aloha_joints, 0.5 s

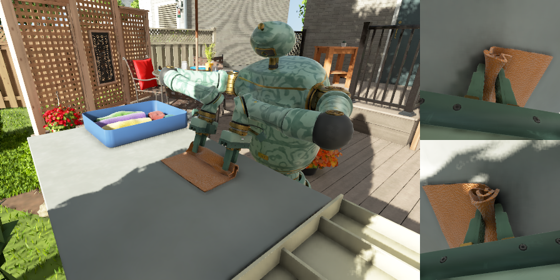R joints 118 29 -100 129 -139 102 152, 471 -84 823, 34 0 -94, -93 -14 -33, 17. L joints 110 32 -92 129 109 -112 48, 471 94 825, 31 1 -95, 95 6 31, 17. Torso joints 149. Base. Camera 975 620 1232, -58 -72 -39, -78 62 1
[1.920, 0.553, -1.601, 2.257, 1.900, -1.954, 0.835, 0.16, 2.054, 0.512, -1.745, 2.258, -2.418, 1.775, 2.650, 0.15, 0.149, 0.000, 0.000, 0.000]

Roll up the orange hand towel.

[1.915, 0.556, -1.600, 2.253, 1.895, -1.953, 0.827, 0.09, 2.057, 0.507, -1.745, 2.249, -2.409, 1.779, 2.641, 0.08, 0.149, 0.000, 0.000, 0.000]
